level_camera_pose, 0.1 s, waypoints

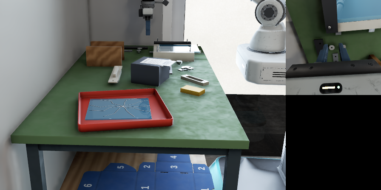R 27 305 1738, 1 100 -1, -4 -1 -100, 29. Base. Camera 402, 0 34 94, 100 0 0
R507576685501600499496499400029 B500500500

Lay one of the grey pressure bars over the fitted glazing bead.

R483581685501600500495500400029
